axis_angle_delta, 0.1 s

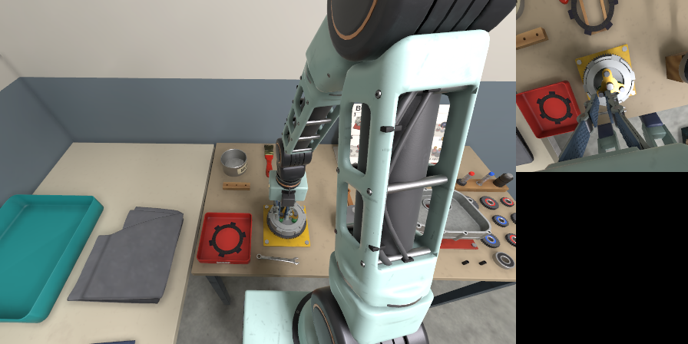R 345 67 121, 0 0 -100, 0 -100 0, 16. Base. Camera -4 136 753, 63 1 -77, 2 -100 0

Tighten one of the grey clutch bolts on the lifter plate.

position: 0.1 0.2 0.0; rotation: 0.00 0.00 -1.00 11.8; gripper: 0.8
base: 0.0 0.0 0.0
